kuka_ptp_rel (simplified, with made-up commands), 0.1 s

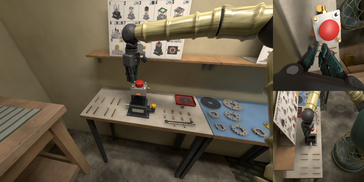R joints 130 22 68 98 -54 -81 14, 680 40 220, 0 1 -100, -79 61 0, 12. Torso joints 443. Camera 138 2 509, 82 2 -57, 2 -100 0

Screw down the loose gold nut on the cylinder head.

PTP_REL {A1 1.35, A2 -0.44, A3 -2.13, A4 -0.22, A5 1.60, A6 1.20, A7 9.70}
GRIP(0.0)
